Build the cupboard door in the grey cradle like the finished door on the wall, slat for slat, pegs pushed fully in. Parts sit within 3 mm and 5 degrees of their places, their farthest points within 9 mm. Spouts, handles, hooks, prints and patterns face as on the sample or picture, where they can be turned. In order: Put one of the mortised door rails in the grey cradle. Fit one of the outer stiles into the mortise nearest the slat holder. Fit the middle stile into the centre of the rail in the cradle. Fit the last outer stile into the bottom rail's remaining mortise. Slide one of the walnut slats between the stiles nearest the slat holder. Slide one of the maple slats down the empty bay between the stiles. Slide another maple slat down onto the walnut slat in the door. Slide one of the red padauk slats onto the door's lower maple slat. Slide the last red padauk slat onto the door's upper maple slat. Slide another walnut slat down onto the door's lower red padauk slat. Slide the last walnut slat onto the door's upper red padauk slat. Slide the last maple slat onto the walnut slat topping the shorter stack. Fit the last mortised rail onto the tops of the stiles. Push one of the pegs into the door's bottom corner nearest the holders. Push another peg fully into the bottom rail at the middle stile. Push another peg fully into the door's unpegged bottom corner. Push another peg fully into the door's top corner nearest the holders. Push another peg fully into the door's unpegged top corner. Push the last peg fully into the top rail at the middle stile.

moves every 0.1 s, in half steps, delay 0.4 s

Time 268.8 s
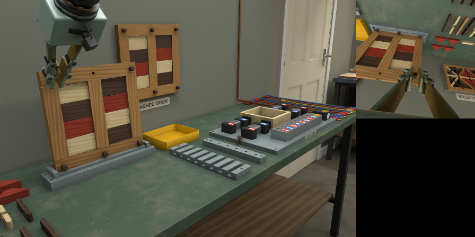C516 R418525449452571551427500431014e553396393

R500500502
R510502493
R517502485
R519502483
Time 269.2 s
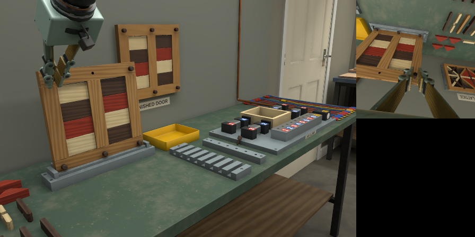C516 R417525451452571551427500431014e552397394

R517502485
R513502489
hold
hold
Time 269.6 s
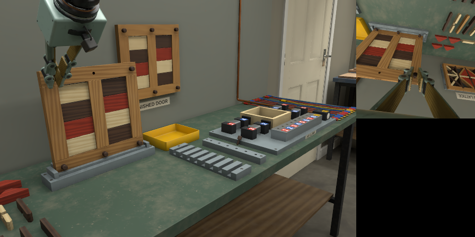C516 R419525449451570552428500431014e554395392

hold
hold
R502502500500502500511
hold
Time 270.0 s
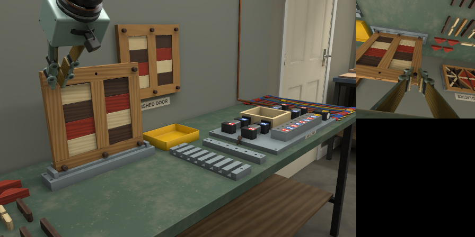C516 R421525446451570552427500431014e555394391

hold
hold
hold
R504500492
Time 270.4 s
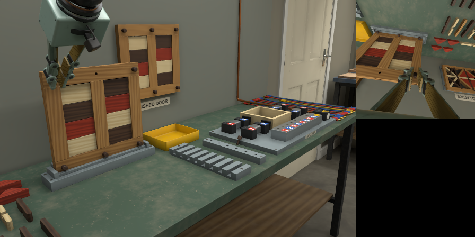C516 R421525446451570552427500432014e555394391

R513500485
R517498481
R515498485
R508502492
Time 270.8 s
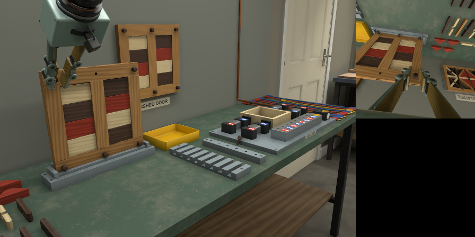C516 R421525446452570552427500432025e555394391

R504502496
hold
hold
R500500500498500500483
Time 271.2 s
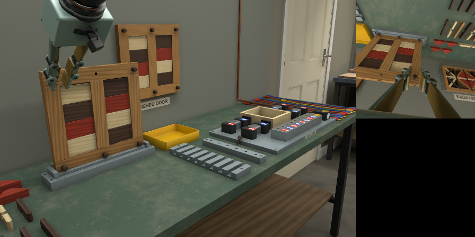C516 R424525443451570552427500432025e557392389

hold
hold
hold
R500500502
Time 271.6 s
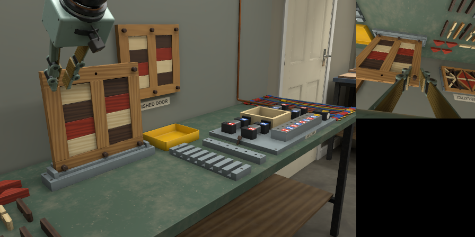C516 R424525443452570552427500432025e557392389

R493500510
R483500517
R477502525
R473500527
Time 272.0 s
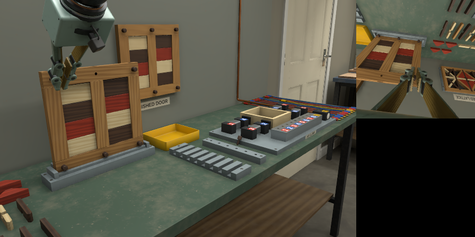C516 R424525443452571552427500432007e557392389

R475500527
R475500527
R473498529
R468500532
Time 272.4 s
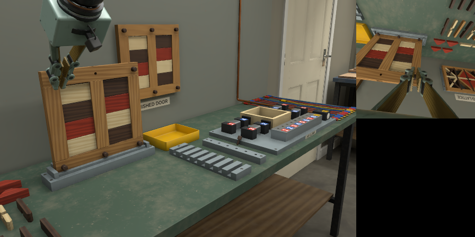C516 R420525447452571551427500432007e554395392

R470502533
R470500531
R473498529
R470498531
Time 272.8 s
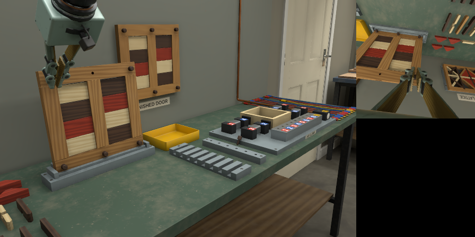C516 R416525451452571551427500432007e551397394

R471500529
R473500527504498504500
R481500519
R492500508
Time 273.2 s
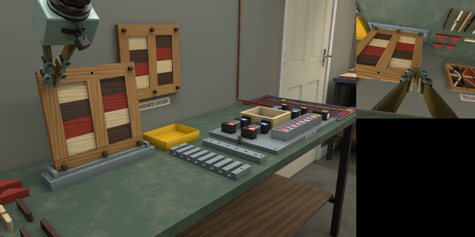C516 R414526453453572551426500432007e550399396

R502500498
R513498489
R519498483
R523500479
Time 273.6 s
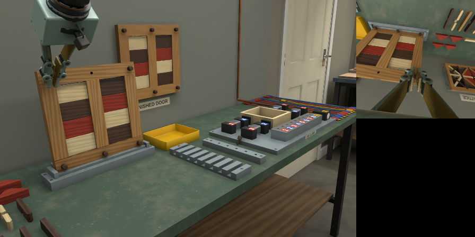C516 R414526453453572551427500432007e550398395

R521502479500500500497
R517500481
R511498489500500498503
hold
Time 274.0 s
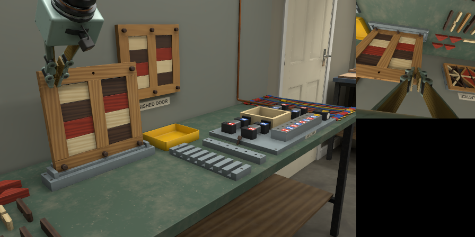C516 R418525450451571552427500432007e553396393

hold
hold
hold
hold
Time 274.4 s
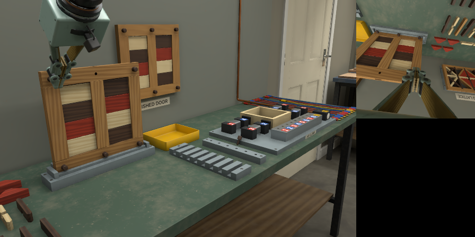C516 R421525447451570552427500431000e555394391

R517496487500500500524
R537494476502498496500
R565498485507492486500
R582512508509488476500
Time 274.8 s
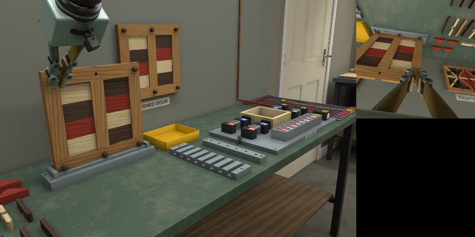C516 R421525447452571552427500432006e555394391

R589522531512484471500
R586526540512482467500
R582532550510482464500
R581534554508482464500
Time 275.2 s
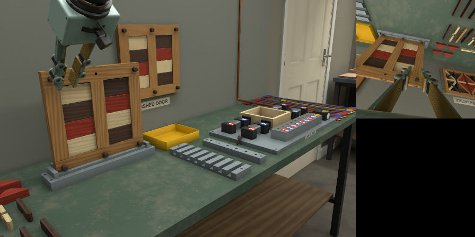C516 R435526446456573552433512427030e561389390

R581532554508480464500
R583532554508480464500
R583532556506480464500
R583532556506480464500
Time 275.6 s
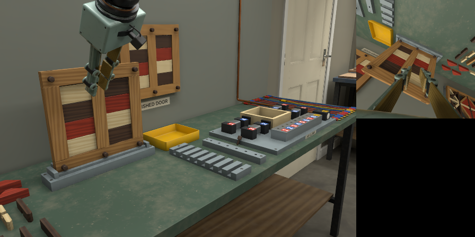C516 R452532455465578552449531420030e566386395

R583532556504480466500
R585534556502480466500
R587534559500480466500
R587536557500480466500
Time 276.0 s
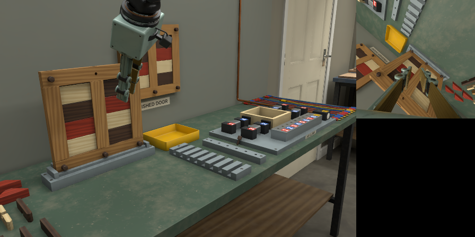C516 R467538466475582551469544415030e569385401

R587534559500478466500
R589534559498478466500
R591534561494478468500
R593534561494478468500
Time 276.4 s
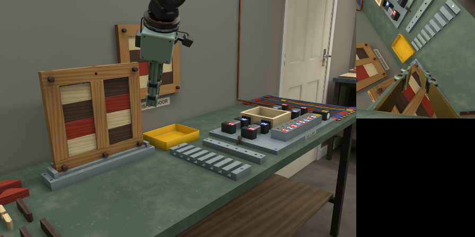C516 R486545477486586549495548413030e572385409

R591534561492478470500
R589536559491478472500
R591534561489478473500
R593536561487478473500
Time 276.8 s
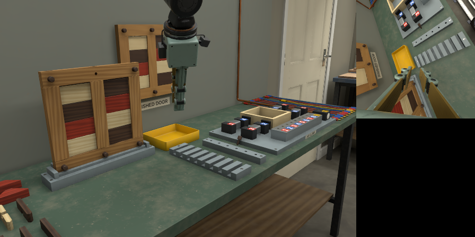C516 R507553492499590543524542413030e575386419

R593536559487478475500
R589536559487478477500
R589534559485478479500
R589536561485478481500
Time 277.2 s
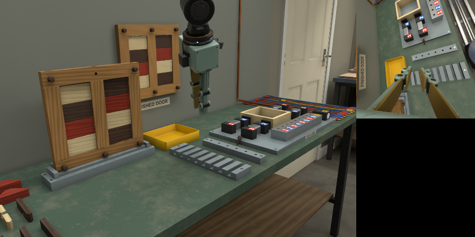C516 R527561504509593536546528416030e578388432

R589540559485478483500
R585544554485478485500
R570552546489482489500
R550554535492488492500
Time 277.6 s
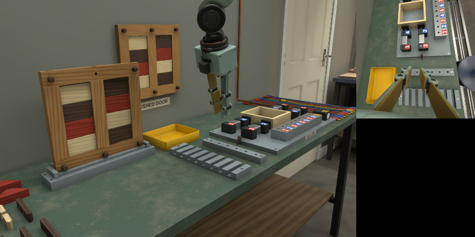C516 R543568515516595528560513421030e582392445

R527544517496494494500
R512532509
R502520500
R500512500502498500500
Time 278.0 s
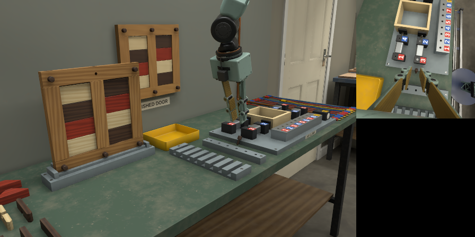C516 R560579526520596520571500430030e585399459

R498506500
R500500500
hold
hold
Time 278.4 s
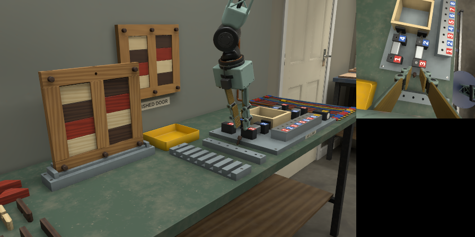C516 R560584526521596520572499431030e584402463

R498516498500504502500
R496532498500506504500
R498540500
R500534498
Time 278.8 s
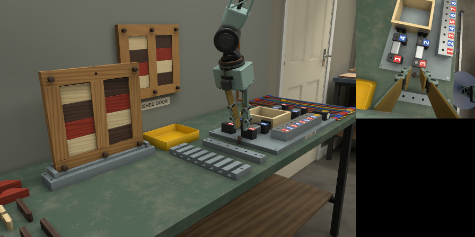C516 R560584526520596520572499431030e584402463

R500526500
R498516500500500500500
R500506500
R500502500
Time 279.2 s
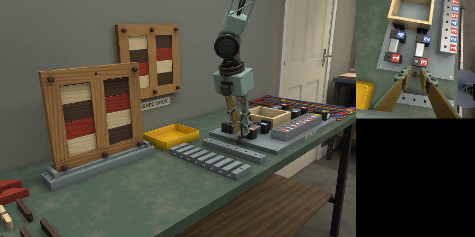C516 R560591526520596520570500429030e581406466

hold
hold
R500500500500500500478
hold
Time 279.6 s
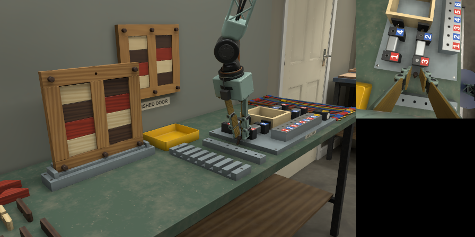C516 R560593526520596520570500429030e580408467

hold
hold
hold
hold
R500496500
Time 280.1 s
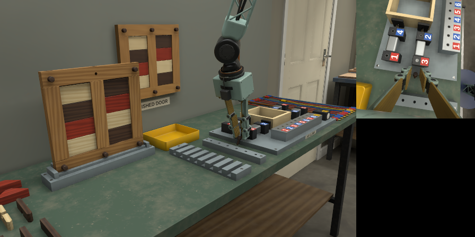C516 R560593526520596520570500429015e580408467

R500480500
R498458498
R488432491502504502500
R475418485506510504500
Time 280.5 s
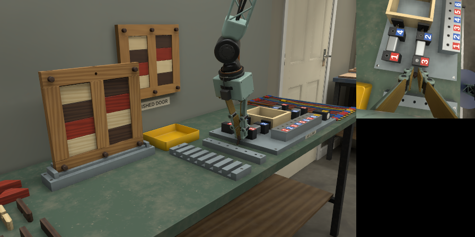C516 R560593526520596520570500429014e580408467

R451420469514518507500
R432434458518524509500
R422448450519526513500
R420454450519526517500
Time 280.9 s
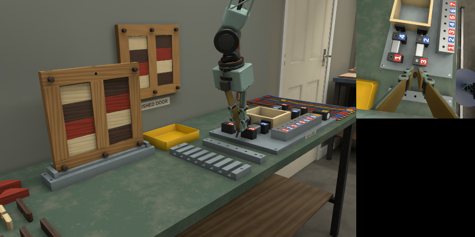C516 R557580524518596521568503427014e584399459

R422460452519524521500
R422460454517524523500
R424462454515524525500
R426462454513524525500
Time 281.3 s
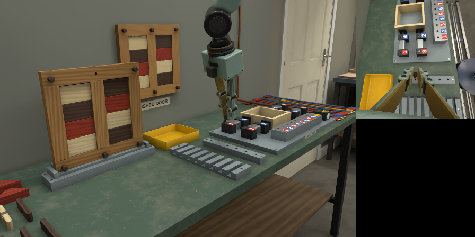C516 R542567515514594532552520417014e581392443

R428464454511524527500
R428464454511524529500
R428464456508522530500
R428464456506522530500
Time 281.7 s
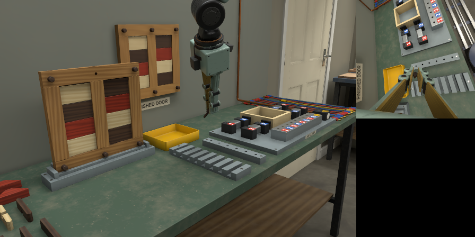C516 R526559505506591542532538413014e579387431

R430466458504522530500
R432466458504522532500
R432464458502520532500
R432464458500520532500
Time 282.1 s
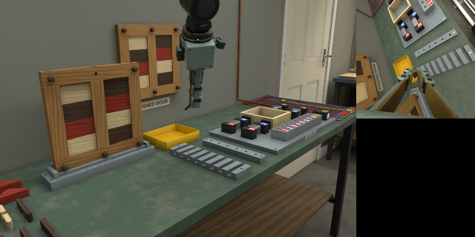C516 R508550494494587548504549413014e578384421

R432466458498520532500
R434468459498520534500
R436466461498520534500
R436466461496518534500
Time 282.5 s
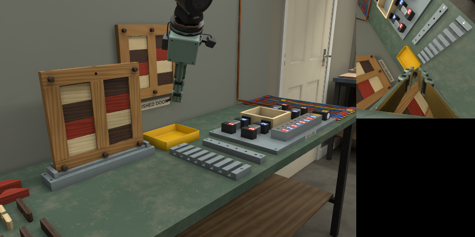C516 R496543486485584552482549415014e578382413

R436466461492518534500
R434468461492518534500
R434468463490518534500
R432468464490516534500
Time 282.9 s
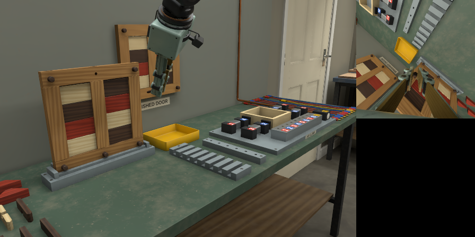C516 R482536478474580554458541419014e578381406

R432468468488516531500
R431472470488516531500
R435478479489514527500
R442484489491510524500
